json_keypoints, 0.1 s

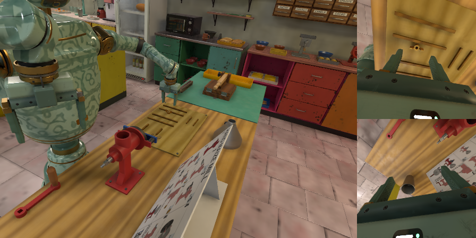R 409 -287 340, 0 0 -100, 50 87 0, 110. L 329 467 78, 1 3 -100, 100 4 2, 63. Base. Camera 799 -523 622, -32 80 -51, 90 43 10
{"right": {"points": [409.1, -286.8, 460.4, 376.9, -343.2, 340.4, 441.9, -230.6, 340.5]}, "left": {"points": [327.7, 462.9, 198.3, 371.0, 468.9, 79.1, 287.8, 465.3, 77.8]}, "base": [0.0, 0.0, 0.000]}

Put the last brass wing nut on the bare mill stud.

{"right": {"points": [409.1, -286.9, 460.4, 376.9, -343.2, 340.3, 441.9, -230.7, 340.4]}, "left": {"points": [329.1, 466.0, 183.9, 371.4, 469.7, 64.2, 288.2, 465.3, 63.6]}, "base": [0.0, 0.2, 0.000]}
